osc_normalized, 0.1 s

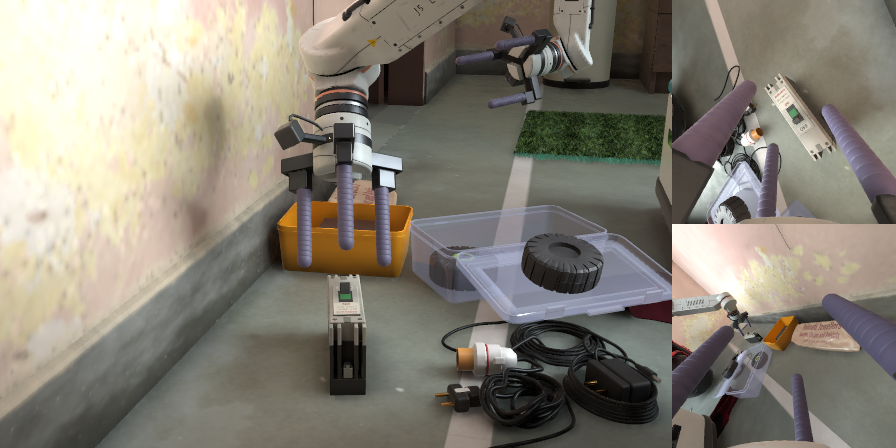R 565 -254 252, 65 76 -7, 76 -63 18, 116. L 649 498 138, -16 54 -83, 95 -15 -28, 89. Camera 438 1313 444, 25 -92 -31, -97 -26 -1

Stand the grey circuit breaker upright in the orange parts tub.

[0.000, 0.000, 0.000, 0.000, 0.000, 0.000, -1.00, -0.006, 0.011, -0.031, 0.000, 0.000, 0.000, -0.53]
